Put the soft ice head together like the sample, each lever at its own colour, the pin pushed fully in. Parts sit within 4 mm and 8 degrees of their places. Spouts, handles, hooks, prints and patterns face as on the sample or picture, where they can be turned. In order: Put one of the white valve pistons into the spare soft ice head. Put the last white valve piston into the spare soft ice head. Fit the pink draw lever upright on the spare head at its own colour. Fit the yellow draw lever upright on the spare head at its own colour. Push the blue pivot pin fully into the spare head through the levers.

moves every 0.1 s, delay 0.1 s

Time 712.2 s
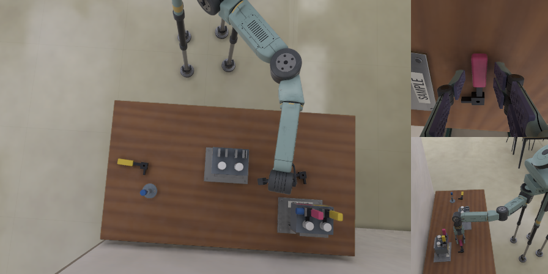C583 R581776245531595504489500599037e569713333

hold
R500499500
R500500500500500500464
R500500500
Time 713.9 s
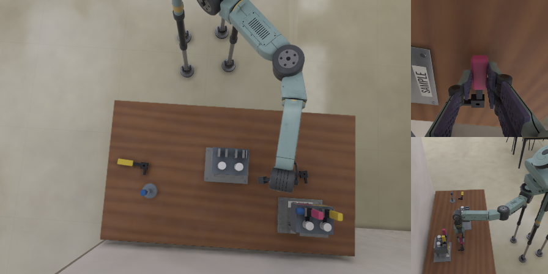C583 R579767248527596503489500599022e571708336

R474471526499500522500
R472470531498500527500
R472472533499501527500
R471473533499501528500
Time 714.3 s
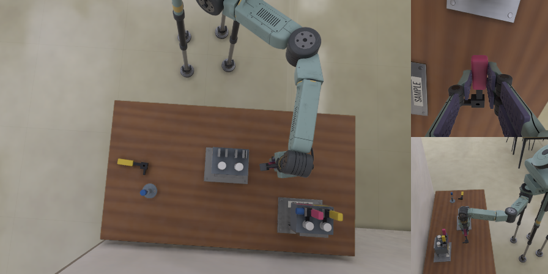C583 R569756259497600501489499599022e580705346

R471474532499501528500
R471474532499501528500
R469473531498501529500
R467473528498501529500
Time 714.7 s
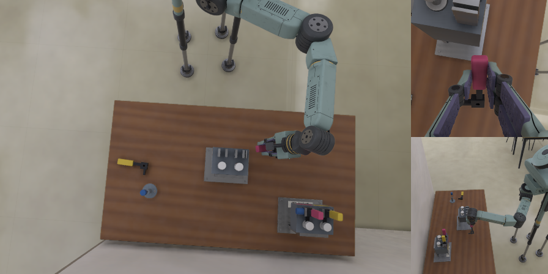C583 R555743275454589498492498600022e594713362

R466473524498501529500
R464472518497501529500
R463472513497501530500
R462472508497501530500
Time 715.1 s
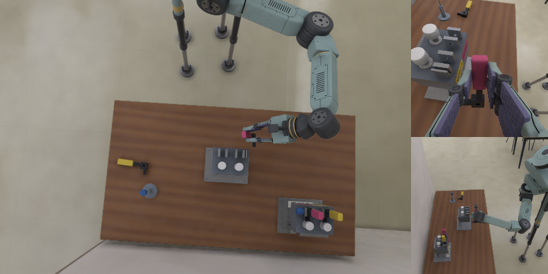C583 R539731283421561496494498600022e598727369

R462472503497501529500
R467476498497501522500
R475482495498500514500
R485490495499500507500
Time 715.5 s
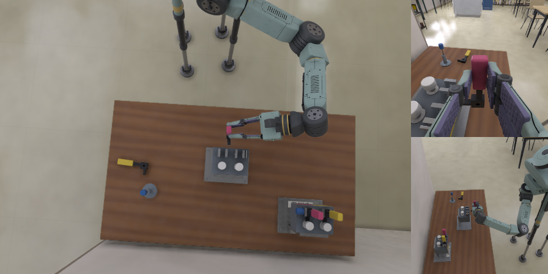C583 R525721283406533495495500600022e595739367

R494497497
R499500498500500501500
R500500499
hold
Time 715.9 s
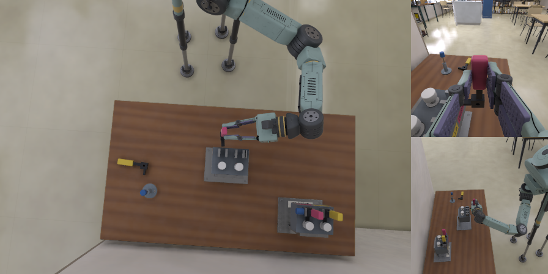C583 R524720283405530496495500600022e595740366

hold
R499500495
R499501489
R501501486
R503500486
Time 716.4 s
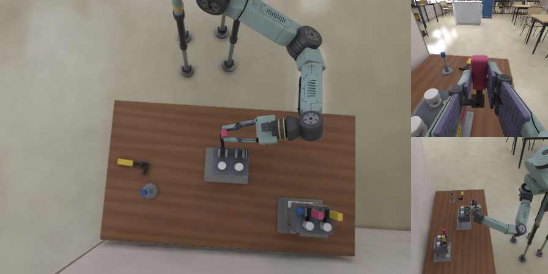C583 R524720279405531496496500600022e593739363

R501500486
R500500486
R500500485500503499500
R500500485500507499500
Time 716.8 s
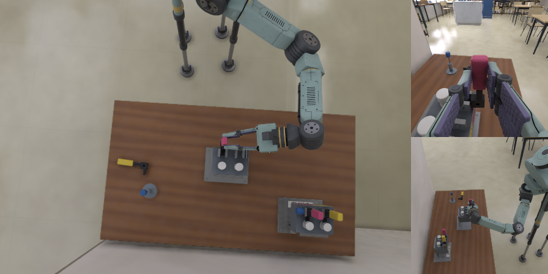C583 R524720274405530496496500600022e591737359

R500500486500508500500
R500500489500506500500
R499501494500503500500
R499501498
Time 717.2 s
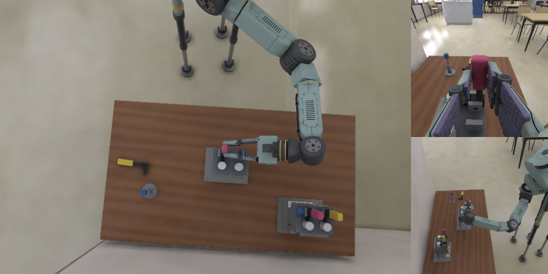C583 R524720268405531506506500600022e585733349

hold
hold
R500500500500501500512
hold
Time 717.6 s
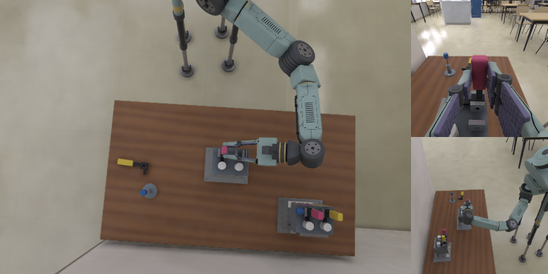C583 R524720268405531507507500600023e584733348

R500500500500500500500
hold
hold
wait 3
R508495499
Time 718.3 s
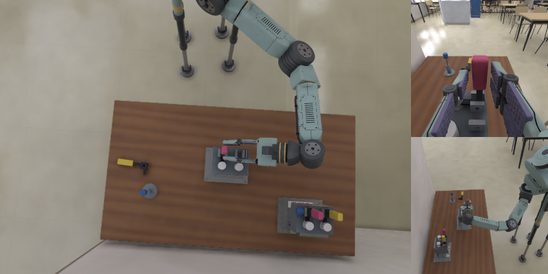C583 R524720268405531507507500600035e584733348

R515489499
R508488500500500499500
R494490502500500497500
R473492503499500488500
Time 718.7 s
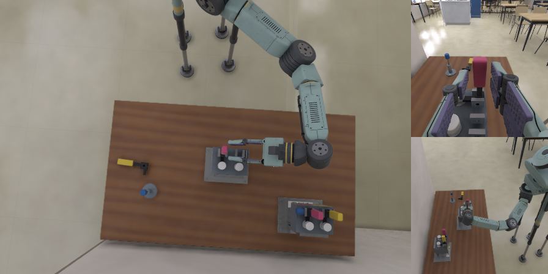C583 R528717267405531507507500600035e584730347

R456494504498500480515e498466497
R448500505497500476500
R448506504497500474500
R449513501498500475500
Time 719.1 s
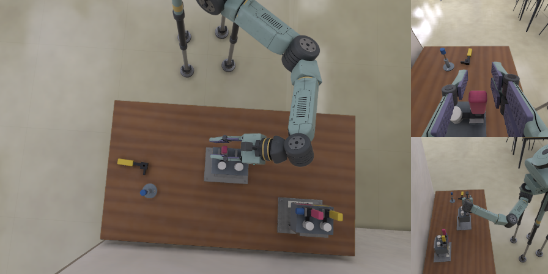C583 R511715269417555506508501600039e583717346

R450516499498500477500
R451520498498500478500
R451524497498501478500
R453526495498501479500
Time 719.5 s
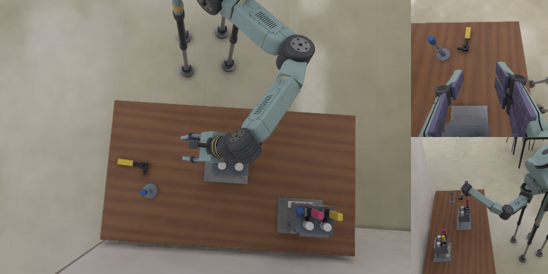C583 R486723269445584504509502600050e567700335

R453528494498501480500
R454529494498501481500
R455529494498501482500
R454529493498500483500
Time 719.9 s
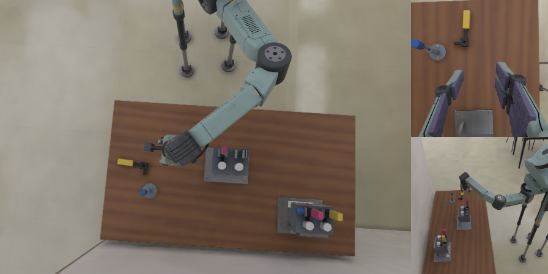C583 R465736267473596502512501599050e544693325

R455529492498500484500
R455530493498501484500
R454531493498502484500
R453531492498502485500
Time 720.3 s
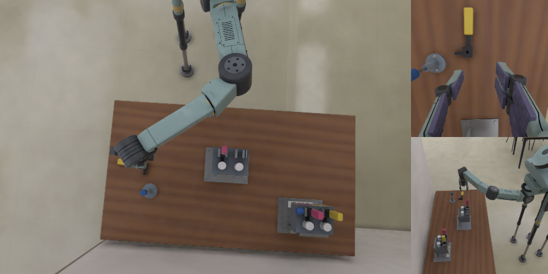C583 R445749264498600499513501599050e514695319

R456529492499501487500
R461526494499500491500
R469522495499500495500
R482516497
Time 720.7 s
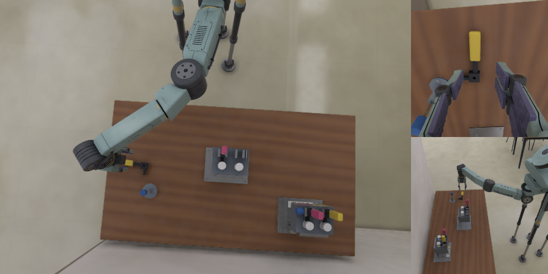C583 R427760262515599498514500599050e484704321

R493509498
hold
hold
R500501500
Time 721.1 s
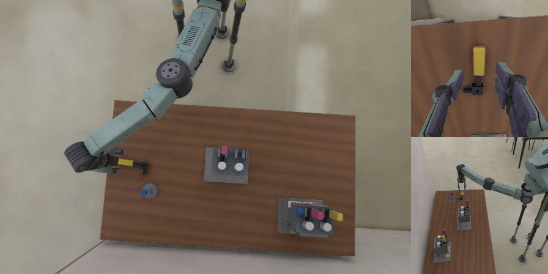C583 R423763261516599498514500599050e482706322

hold
R500502500
R501512500500501500500
R503522500500501500486
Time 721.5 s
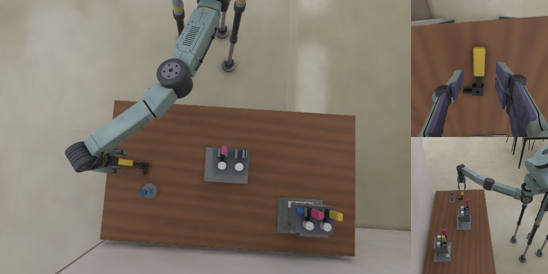C583 R423766261516599497515500599050e482707321

R503526499
R502524499
R501519500
R501511500
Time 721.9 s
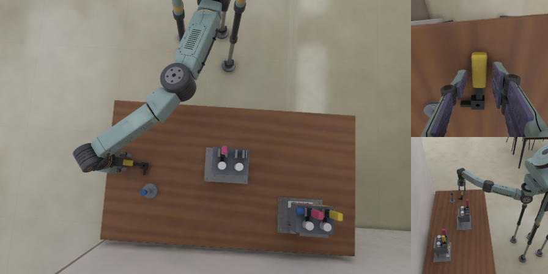C583 R424776261516599497515500599036e484711320

R501506500
R500502500
hold
R500500500500500500464
R500500500
